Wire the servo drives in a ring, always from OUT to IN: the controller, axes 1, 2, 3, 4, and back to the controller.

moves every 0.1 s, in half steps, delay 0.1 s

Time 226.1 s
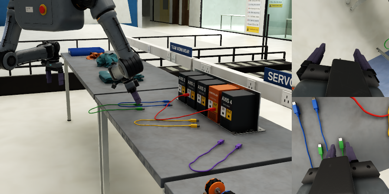C515 R487638729542591501502500400034e479569645 L362619775500600500582500442094e322570695

hold
R502500501500500500500
hold
hold
R507512500500500500491
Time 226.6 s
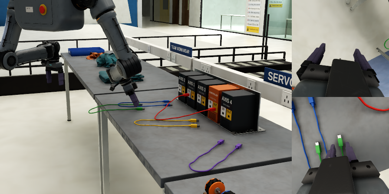C515 R486639729542591501502500400034e479570645 L362619775500600500582500442094e322570695

R512526500
R510528499
R509522501500498500500
R507512500
hold
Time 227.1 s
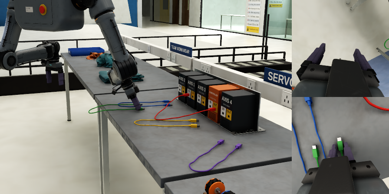C515 R489645729542591501502500400025e475572644 L362619775500600500582500442094e322570695

hold
R501500503500500500475
hold
R500500500
hold
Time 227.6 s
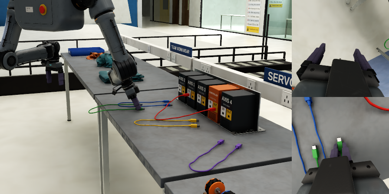C515 R489645729542591501503500400015e474572645 L362619775500600500582500442094e322570695

hold
hold
R503484499
R512466500500498500500
R539452499500492500500
R566446497500490500500
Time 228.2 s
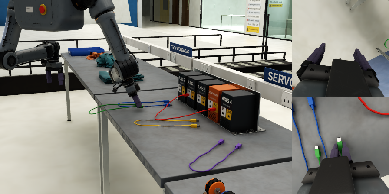C515 R491640729542591502504500400015e476571644 L362619775500600500582500442094e322570695

R585454497500488500500
R596466498500486500500
R601470498500488500500
R602470497499488497500
R604470498499488497500
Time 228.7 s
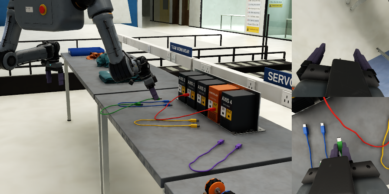C515 R518629728541591507517500401015e469573639 L362619775500600500582500442094e322570695

R602472497500488500500e481510526
R602472497500488500500
R602474497501488498500
R595492499501488498500
R583514501500490500500
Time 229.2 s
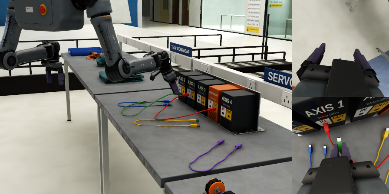C515 R544623727541591512527500404015e467574647 L362619775500600500582500442094e322570695

R554526501500494500500
R525530502500496500500
R506522502
hold
hold
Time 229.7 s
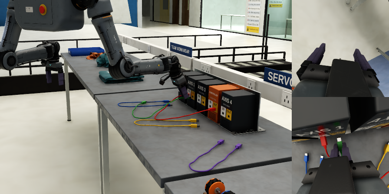C515 R554629727540591513532500405015e470574654 L362619775500600500582500442094e322570695

hold
hold
R508498503
R517498506
R521496509
R519498507
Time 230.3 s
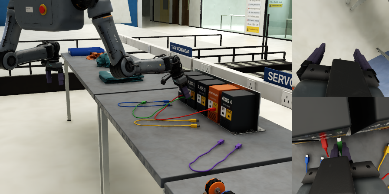C515 R557628728540591513532500405015e472573656 L362619775500600500582500442094e322570695

R522500507
R530496509
R533494512
R541494514
R539492513
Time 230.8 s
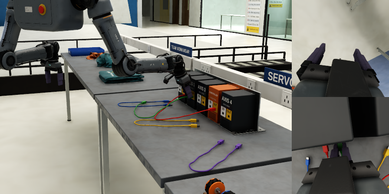C515 R559628729537592512532499405016e475571660 L361620774500600500582500442094e322570694

R531492511
R522494507
R509496504
R503496502
R497498501
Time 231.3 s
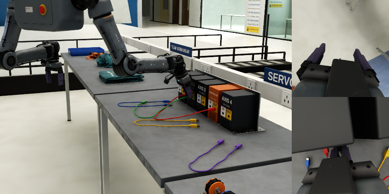C515 R560628729538592512532499405015e475572659 L362619775500600500582500442094e322570695

hold
hold
hold
R497498501501500498513
hold
hold
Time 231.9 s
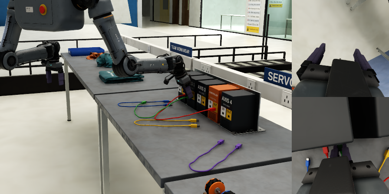C515 R560628729540591513532500405015e474572658 L362619775500600500582500442094e322570695

hold
hold
R498500499
R497492498
R493480496500498500500
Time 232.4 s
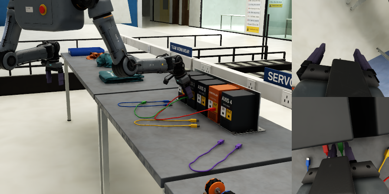C515 R559628729540591513532500405028e474572658 L362619775500600500582500442094e322570695

R477470502500494500506
R451464514500486500500
R427474525500480500500
R415496536500476500500
R411512543500474500500
